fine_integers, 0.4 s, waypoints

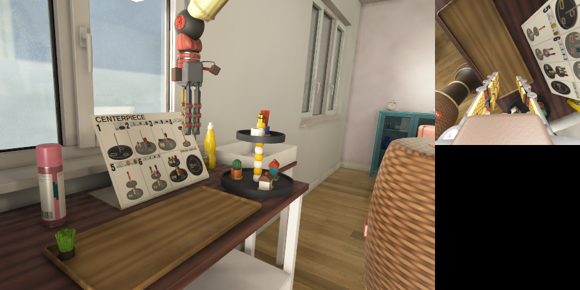R 684 7 264, -1 -1 -100, 86 -51 0, 44. Base. Camera 198 611 361, 53 -83 -19, -84 -54 4
68379,667,26440,27316,15500,-162,4383,0,0,0

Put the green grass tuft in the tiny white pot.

70262,15331,22027,27745,14855,-76,4384,1,2,0
